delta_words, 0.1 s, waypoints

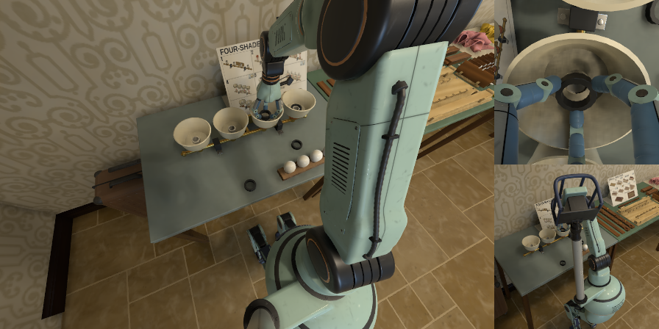R 78 502 510, 0 100 0, -2 0 -100, 41, tips 0 -28 146, 23 14 146, -26 15 146. Base. Head -22 62. Camera 625, 0 88 47, 100 0 0

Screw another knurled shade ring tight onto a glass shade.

R up 1 tipaway 0 close 14t500514495i482489492m517490493 B500500500 E502499
